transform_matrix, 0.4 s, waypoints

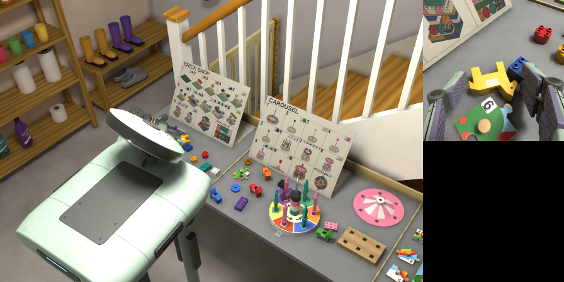R 682 354 34, 44 -69 -57, -84 -54 0, 73. Base. Camera -495 -733 1448, 59 45 -67, 56 -82 -6
matrix: 0.309 -0.844 0.438 0.682 -0.483 -0.536 -0.693 0.354 0.819 0.003 -0.573 0.034; gripper: 0.073
base: 0.000 0.000 0.000

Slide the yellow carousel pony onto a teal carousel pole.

matrix: 0.310 -0.844 0.437 0.682 -0.484 -0.536 -0.692 0.354 0.818 0.003 -0.575 0.030; gripper: 0.057
